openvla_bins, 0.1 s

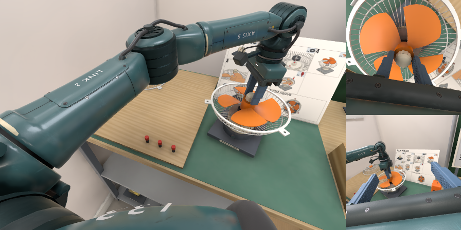R 423 9 111, -12 -65 75, 99 -15 4, 110. L 245 -58 496, 0 72 70, -4 -70 72, 39. Base. Head 23 45. Camera 1340, 0 -71 -70

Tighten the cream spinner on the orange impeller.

128 128 128 128 128 128 255 128 128 128 128 128 128 0 128 128 128 128 128
